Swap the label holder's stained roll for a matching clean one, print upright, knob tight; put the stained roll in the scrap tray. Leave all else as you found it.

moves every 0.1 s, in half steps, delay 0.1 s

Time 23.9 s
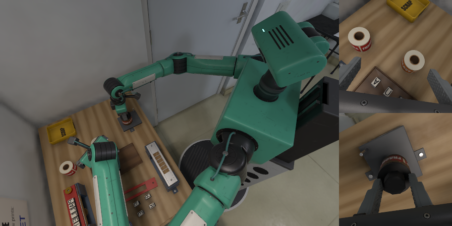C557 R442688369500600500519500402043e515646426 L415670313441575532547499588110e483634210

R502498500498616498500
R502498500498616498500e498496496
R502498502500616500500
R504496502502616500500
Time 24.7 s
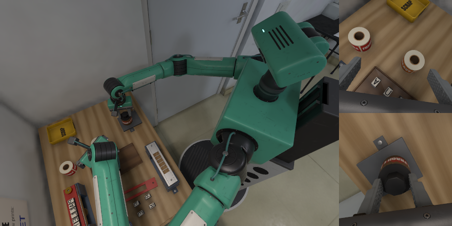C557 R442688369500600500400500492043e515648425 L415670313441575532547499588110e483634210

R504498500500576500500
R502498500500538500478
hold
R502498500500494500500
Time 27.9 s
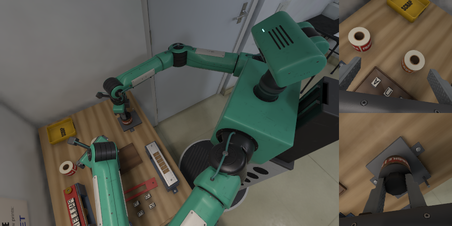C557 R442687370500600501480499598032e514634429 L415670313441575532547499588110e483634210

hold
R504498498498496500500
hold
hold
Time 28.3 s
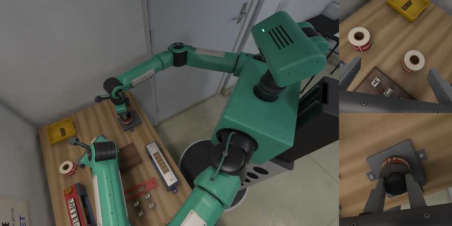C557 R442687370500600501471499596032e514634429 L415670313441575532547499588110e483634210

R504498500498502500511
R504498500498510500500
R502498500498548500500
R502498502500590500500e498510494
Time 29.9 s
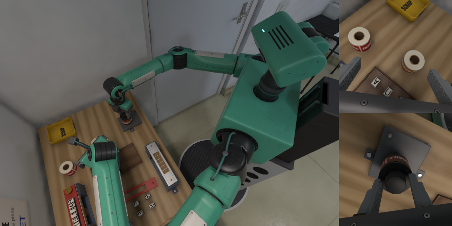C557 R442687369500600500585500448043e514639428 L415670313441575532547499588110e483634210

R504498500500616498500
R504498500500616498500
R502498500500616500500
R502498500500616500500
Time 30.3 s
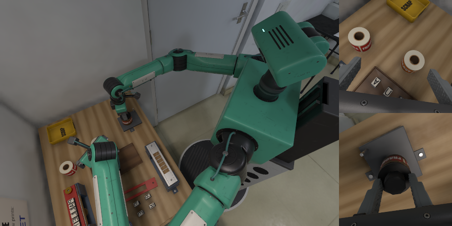C557 R442687370500600500518500402043e515642427 L415670313441575532547499588110e483634210

R504498502500616500500
R502498502500616498500
R502498500500616498500
R502498500500616500500
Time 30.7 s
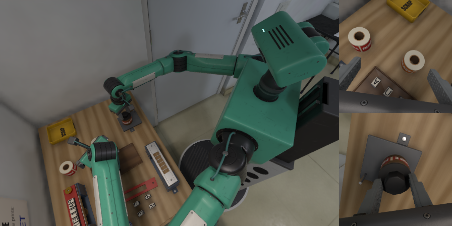C557 R442687370500600500439500421043e515644427 L415670313441575532547499588110e483634210

R504498500500616500500e500522490
R504498502500616500500
R504498500500614498500
R502498500500608498500
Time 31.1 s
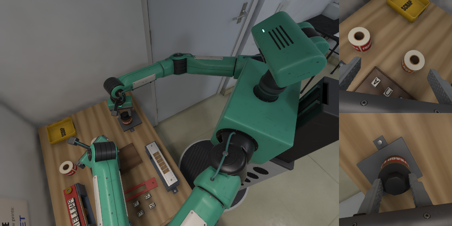C557 R442687370499600500400499502043e515648426 L415670313441575532547499588110e483634210

R502500500500576500500
R504498502500538500478
hold
R502498502500494500500
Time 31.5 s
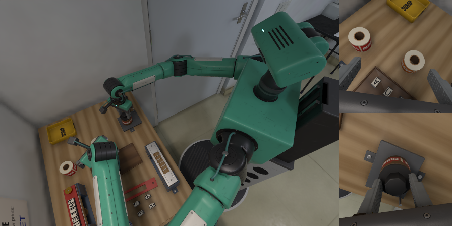C557 R442687369500600500412500547034e515649425 L415670313441575532547499588110e483634210

R502498500500454500500
R502498500500412502500
R502498500500388502500
R502498500500384502500
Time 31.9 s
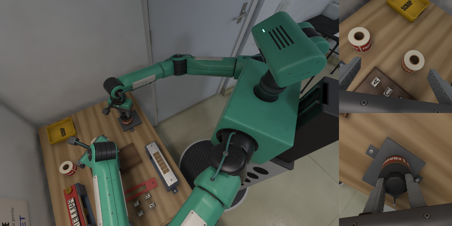C557 R442687370500600500400500507032e515647426 L415670313441575532547499588110e483634210

R502498500500384502500
R502498500500384502500
R502498500500384502500
R500498500500384502500e500494498
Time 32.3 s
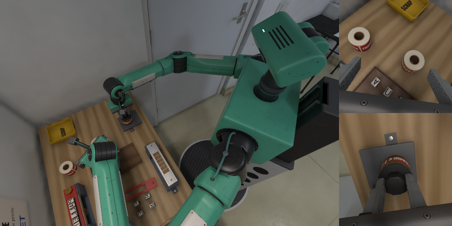C557 R442687370501600500421501438032e515644427 L415670313441575532547499588110e483634210

R500498500498384504500
R500498500498384504500
R500498500498384502500
R500498500498384502500
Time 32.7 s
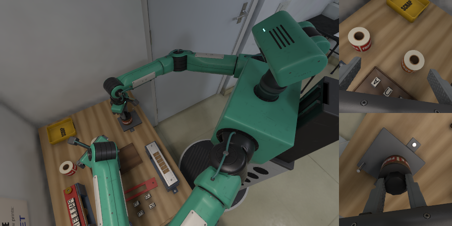C557 R442687370500600501493501400032e515642427 L415670313441575532547499588110e483634210

R500498500498384502500
R500498500498384502500
R500498498498384502500
R500498498498382502500
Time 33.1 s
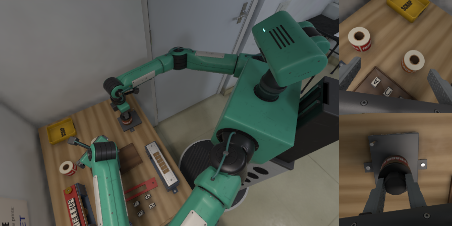C557 R442687370500600501576500435032e514638428 L415670313441575532547499588110e483634210

R500498498498382502500
R502498498498384502500e498498498
R502498498500384502500
R502498498500384502500
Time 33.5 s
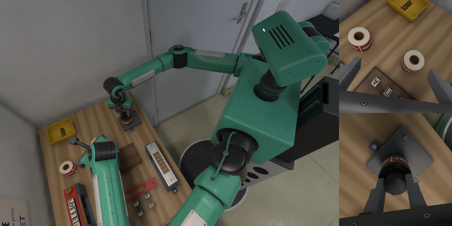C557 R442687370500600500600500503032e514637428 L415670313441575532547499588110e483634210

R502498498498384502500
R502498498498384502500
R502498498498384502500
R502498498498384502500
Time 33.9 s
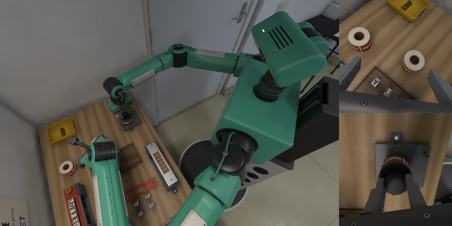C557 R442687370500600500564499576032e514635428 L415670313441575532547499588110e483634210

R502498498498384502500
R502498498498390502500
R502498500498424502500
R502498500498460502500
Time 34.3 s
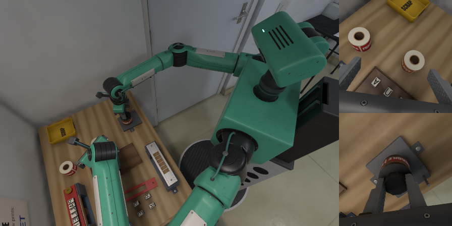C557 R442687370500600501488499599032e514634428 L415670313441575532547499588110e483634210

hold
hold
hold
R502498500498500500511
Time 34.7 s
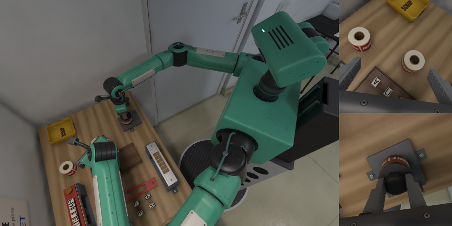C557 R442687370500600501471499596032e514634429 L415670313441575532547499588110e483634210

R502498500498508500500
R502498500498548500500e500514496
R504498500498590500500
R504498502500612500500
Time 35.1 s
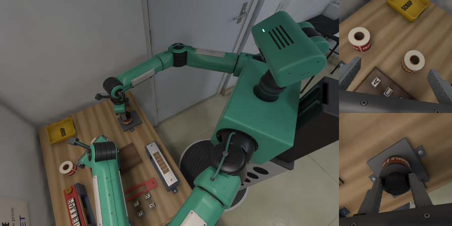C557 R442687369500600500493500600043e514634428 L415670313441575532547499588110e483634210

R504498502500616500500
R502498500500616500500
R502498500500616500500
R502498500500616498500
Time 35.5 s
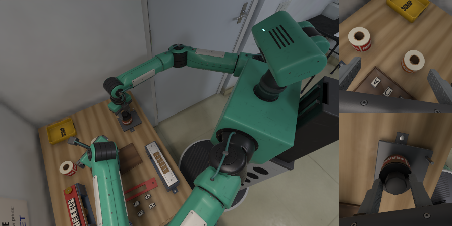C557 R442687370500600500569500572043e514636429 L415670313441575532547499588110e483634210

R504498500498616498500
R504498500498614500500
R504498502500614500500e500516496
R502498502500616500500
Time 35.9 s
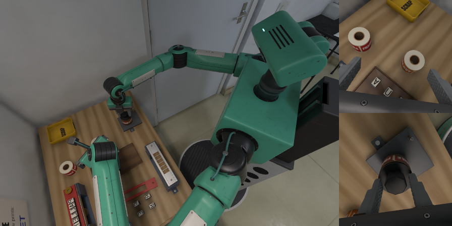C557 R442687370500600500600500498043e514637429 L415670313441575532547499588110e483634210

R502498500500616500500
R502496500500616500500
R504498500500616498500
R504498500500616498500
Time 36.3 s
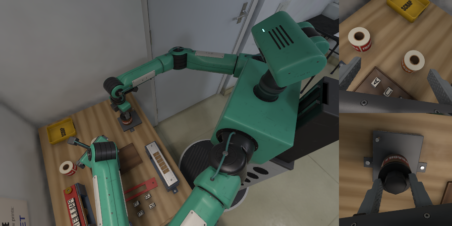C557 R442687370500600500565500424043e514639428 L415670313441575532547499588110e483634210

R504498500500616500500
R502498500500616500500
R502498502500616500500e500518492
R502498502500616500500
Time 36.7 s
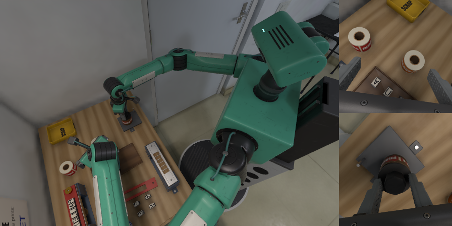C557 R442687370500600500488500401043e515641428 L415670313441575532547499588110e483634210

R504498500500616498500
R504498500500616498500
R502498500500616500500
R502498500500616500500
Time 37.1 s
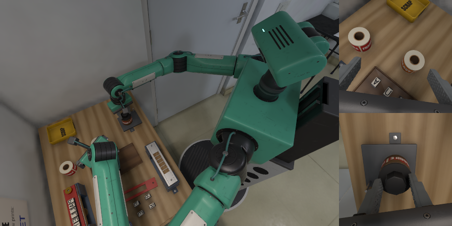C557 R442687370500600500418500443043e515644427 L415670313441575532547499588110e483634210

R502498500500616500500
R504498500500616498500e500520488
R504498502500608500500
R502498502500576500500
